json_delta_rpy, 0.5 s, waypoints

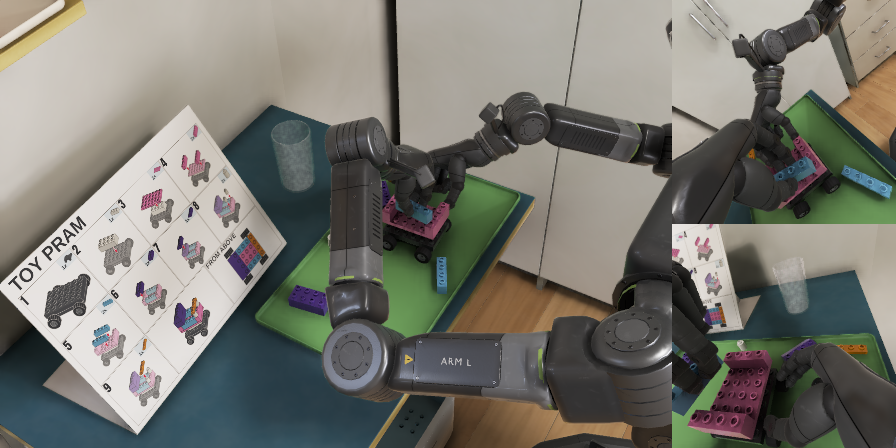R 477 -103 41, -3 77 -64, 99 -5 -10, 44, tips 16 18 125, 23 76 125, 6 76 125, -10 40 66, -21 39 59. L 460 -27 117, -2 -1 -100, 7 100 -1, 10, tips 15 -34 124, 24 -59 126, 7 -60 125, -10 -43 56, -22 -42 51. Base. Camera -26 767 1034, 44 -54 -71, -82 -57 -8

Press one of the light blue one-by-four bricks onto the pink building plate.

{"right": {"position": {"x": -0.7, "y": -0.8, "z": -5.2}, "rotation": {"roll": -0.5, "pitch": -0.1, "yaw": 0.1}, "thumb": {"thumb_x": -9.1, "thumb_y": -0.4, "thumb_z": -1.4}, "index": {"index_x": 0.0, "index_y": 0.5, "index_z": -0.2}, "middle": {"middle_x": 0.1, "middle_y": 0.7, "middle_z": -0.2}, "little": {"little_x": 0.3, "little_y": 0.0, "little_z": 0.1}}, "left": {"position": {"x": 13.3, "y": -51.6, "z": -8.1}, "rotation": {"roll": -0.6, "pitch": -0.1, "yaw": 10.8}, "grip": 0.00, "thumb": {"thumb_x": 3.1, "thumb_y": -22.8, "thumb_z": -9.1}, "index": {"index_x": -1.8, "index_y": 12.8, "index_z": -5.0}, "middle": {"middle_x": -0.9, "middle_y": 10.9, "middle_z": -4.9}, "ring": {"ring_x": -0.1, "ring_y": -0.2, "ring_z": -0.1}, "little": {"little_x": 0.7, "little_y": 0.8, "little_z": 0.6}}, "base": {"forward": 0.0, "left": -0.1, "turn_left": 0.0}}
